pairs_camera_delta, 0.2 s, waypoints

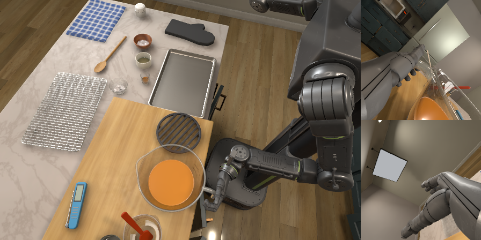R 29 -529 635, -47 65 -59, -88 -37 29, 81, tips 13 -10 103, 18 89 104, 3 90 105, -11 90 102, -24 88 86. L 64 240 713, -97 17 -16, -23 -86 46, 0, tips 55 -80 66, 20 -68 88, 4 -71 93, -11 -65 89, -26 -58 77. Camera 881, 6 -49 -87

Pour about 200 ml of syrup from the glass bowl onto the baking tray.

R: position x=-1 y=+0 z=+0 | L: position x=-2 y=-1 z=+1 rotation rx=-0.1 ry=+0.1 rz=+0.0 thumb thumb_x=+0 thumb_y=+0 thumb_z=+1 index index_x=+0 index_y=+0 index_z=+0 middle middle_x=+0 middle_y=+0 middle_z=+0 ring ring_x=+0 ring_y=+0 ring_z=+0 little little_x=+0 little_y=+0 little_z=+0
